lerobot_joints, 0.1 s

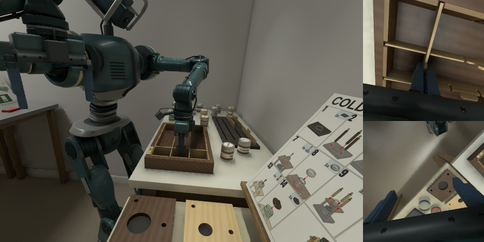R joints 107 93 -76 133 -68 113 -120, 258 -361 263, -1 0 -100, 26 97 0, 110. L joints 91 4 -108 88 92 -72 105, 414 -51 44, 0 0 -100, -36 93 0, 3. Torso joints 428. Base. Camera 649 -575 347, -39 86 -32, 90 43 5
{"right_j1.pos": 107.3, "right_j2.pos": 93.0, "right_j3.pos": -76.3, "right_j4.pos": 133.3, "right_j5.pos": -68.0, "right_j6.pos": 113.0, "right_j7.pos": -120.4, "right_grip.pos": 100, "left_j1.pos": 91.2, "left_j2.pos": 3.9, "left_j3.pos": -108.0, "left_j4.pos": 87.9, "left_j5.pos": 91.6, "left_j6.pos": -72.1, "left_j7.pos": 105.0, "left_grip.pos": 3, "t1.pos": 427.9, "forward.pos": 0.0, "left.pos": 0.0, "turn_left.pos": 0.0}

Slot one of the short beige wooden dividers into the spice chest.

{"right_j1.pos": 107.3, "right_j2.pos": 93.0, "right_j3.pos": -76.3, "right_j4.pos": 133.3, "right_j5.pos": -68.0, "right_j6.pos": 113.0, "right_j7.pos": -120.4, "right_grip.pos": 100, "left_j1.pos": 91.2, "left_j2.pos": 3.9, "left_j3.pos": -108.0, "left_j4.pos": 87.9, "left_j5.pos": 91.6, "left_j6.pos": -72.1, "left_j7.pos": 105.0, "left_grip.pos": 19, "t1.pos": 427.9, "forward.pos": 0.0, "left.pos": 0.0, "turn_left.pos": 0.0}
